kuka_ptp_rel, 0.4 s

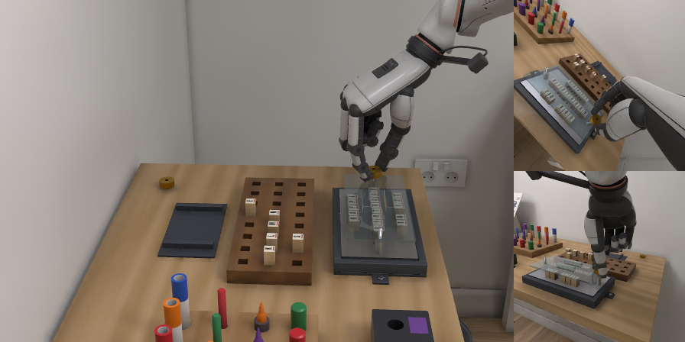R joints 80 9 107 23 71 -114, 276 -469 78, 1 -1 -100, 99 -11 1, 3, tips 8 49 177, 35 84 179, 9 63 102, -14 58 90, -31 57 81. Torso joints 365. Base. Camera 782 586 642, -25 -86 -44, -96 28 -2

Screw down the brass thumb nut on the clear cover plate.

GRIP(0.0)
SET_thumb({thumb_x 8.5, thumb_y -0.8, thumb_z -0.9})
SET_index({index_x -8.3, index_y 1.5, index_z 0.1})
